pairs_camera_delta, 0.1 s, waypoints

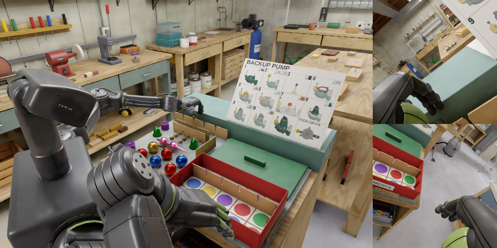R 9 208 463, 3 88 48, 87 -26 41, 96, tips 15 -12 123, 21 106 124, 4 106 125, -13 107 122, -28 104 102. L 60 -49 1246, 33 58 74, -55 76 -35, 11, tips 15 -34 124, 23 -60 125, 7 -60 125, -10 -40 66, -21 -40 59. Base. Camera 1531, -3 -87 -48

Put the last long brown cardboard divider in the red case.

R: position x=+0 y=+0 z=+0 | L: position x=+1 y=+17 z=+10 rotation rx=-0.1 ry=-0.1 rz=+0.0 thumb thumb_x=+0 thumb_y=+0 thumb_z=+0 index index_x=+0 index_y=+1 index_z=+0 middle middle_x=+0 middle_y=+0 middle_z=+0 ring ring_x=+0 ring_y=+0 ring_z=+0 little little_x=+0 little_y=+0 little_z=+0 | base forward=+0 left=+0 turn_left=+0.0
